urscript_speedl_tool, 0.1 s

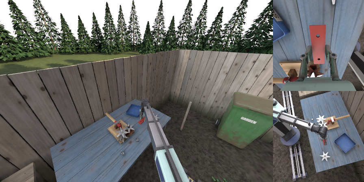R 76 751 726, 0 100 0, 73 0 -69, 39. Base. Camera 840, 0 48 88, 100 0 0

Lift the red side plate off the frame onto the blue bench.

speedl(in_tool([0.005, 0.003, 0.176, 0.00, 0.00, 0.00]), a=5)
rq_move(176)
set_base([0.000, 0.000, 0.00])
